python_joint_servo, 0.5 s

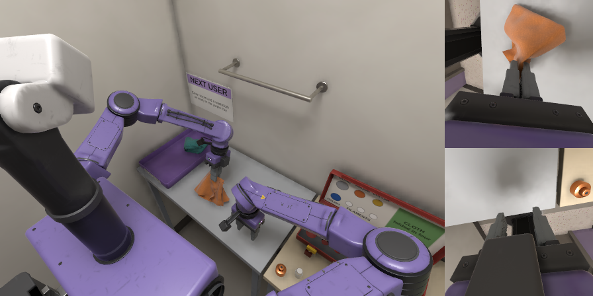R joints 97 37 70 125 60 88 -113, 360 -77 902, 0 0 -100, -9 -100 0, 47. L joints 110 28 51 90 -32 -89 -22, 478 152 913, -29 3 -96, 95 -9 -29, 7. Torso joints 769. Base. Camera 34 -278 1638, 56 48 -68, 60 -80 -7
right.servo_j([1.696, 0.638, 1.223, 2.178, 1.049, 1.536, -1.966])
right.gripper.move(0.047)
left.servo_j([1.921, 0.493, 0.897, 1.575, -0.553, -1.557, -0.390])
left.gripper.move(0.007)
torso.move(0.769)
base.move(0.000, 0.000, 0.000)

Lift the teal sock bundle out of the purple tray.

right.servo_j([1.696, 0.639, 1.223, 2.178, 1.050, 1.536, -1.967])
left.servo_j([1.630, 0.158, 0.925, 0.919, -0.379, -1.741, -0.548])
